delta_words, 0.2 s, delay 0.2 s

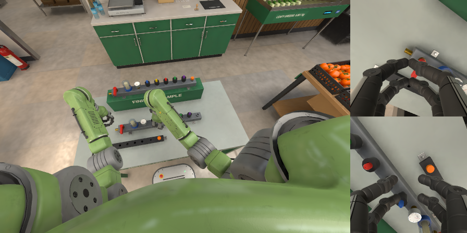R -86 665 312, 0 100 1, -38 1 -92, 32, tips 18 -25 146, 18 23 146, -18 23 146, -18 -23 146. L -418 659 313, 0 100 1, 78 -1 63, 0, tips 18 6 146, 18 -7 146, -18 -5 146, -18 7 146. Base. Head -10 62. Camera 1633, 0 88 47, 100 0 0

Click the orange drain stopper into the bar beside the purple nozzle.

R left 36 down 52 near 48 cw 13 open 4t500499501i500503501m500503501r500497501 L left 59 down 1 near 36 ccw 20t500498499i500505499m500504499r500496499 B500500500 E500500
